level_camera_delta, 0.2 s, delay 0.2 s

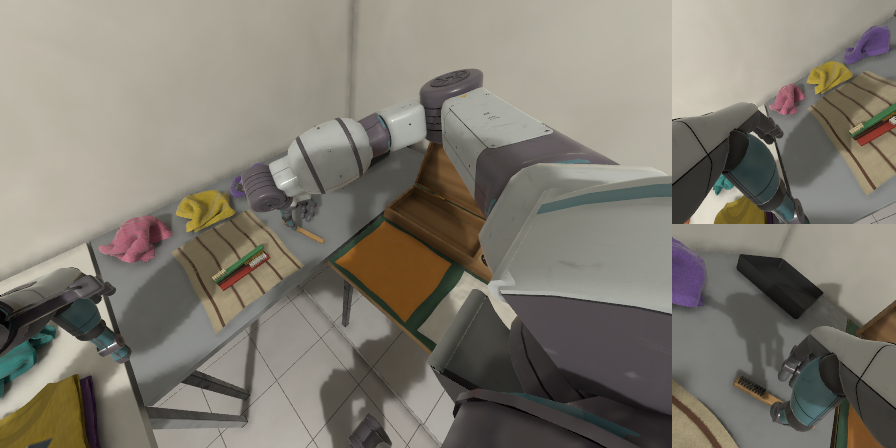R -122 549 510, 0 100 0, 53 0 85, 34, tips 22 31 153, 30 85 154, 5 85 154. L -394 401 136, 0 100 1, 70 1 -71, 119, tips 22 14 152, 30 -130 154, 6 -130 154. Base. Head -45 48. Camera 1407, 0 74 67, 100 0 0

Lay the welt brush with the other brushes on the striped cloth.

R497523500500500500501t500500500i500500500m500500500 L500500500 B500500500
